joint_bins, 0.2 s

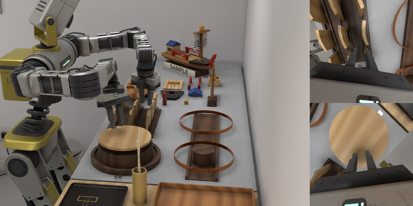R joints 102 34 -98 130 -92 94 -46, 332 -124 122, 18 -19 -97, -62 -78 4, 25. L joints 93 32 -89 108 92 -99 144, 399 115 121, -2 14 -99, 93 -37 -7, 25. Torso joints 433. Base. Camera 705 -1605 811, -14 92 -37, 99 15 -1

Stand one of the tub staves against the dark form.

120 90 138 100 153 128 191 58 122 152 135 120 137 135 149 59 128 128 128 128
